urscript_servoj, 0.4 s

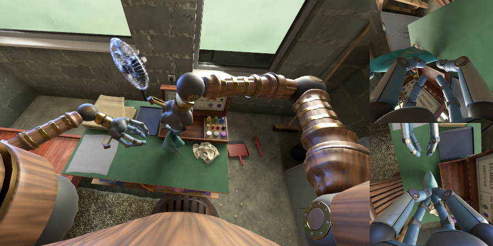R joints 26 75 -89 134 71 -87 163, 431 90 1144, 7 28 -96, 57 -80 -19, 0, tips 0 -9 180, 10 0 181, 0 9 179, -14 3 180. L joints 91 72 -116 117 113 -62 -39, 430 258 1000, -11 -76 -64, -64 55 -54, 44, tips 0 32 179, 32 0 179, 0 -32 179, -32 0 179. Torso joints 477. Camera 103 6 1708, 53 4 -85, 7 -100 0
servoj([0.4473, 1.3131, -1.5466, 2.3377, 1.2413, -1.5113, 2.8362]) # right
rq_move(255) # right
set_thumb([0.000, -0.009, 0.180]) # right
set_index([0.010, 0.000, 0.181]) # right
set_middle([0.000, 0.009, 0.179]) # right
set_ring([-0.014, 0.003, 0.180]) # right
servoj([1.5918, 1.2553, -2.0297, 2.0442, 1.9672, -1.0799, -0.6837]) # left
rq_move(197) # left
set_thumb([0.000, 0.032, 0.179]) # left
set_index([0.032, 0.000, 0.179]) # left
set_middle([0.000, -0.032, 0.179]) # left
set_ring([-0.032, 0.000, 0.179]) # left
set_torso([0.477])

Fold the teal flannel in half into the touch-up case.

servoj([0.4463, 1.3316, -1.5348, 2.3322, 1.2665, -1.5062, 2.7412]) # right
set_thumb([0.000, 0.004, 0.172]) # right
set_index([-0.011, 0.000, 0.168]) # right
set_middle([0.000, -0.008, 0.169]) # right
set_ring([0.005, 0.000, 0.169]) # right
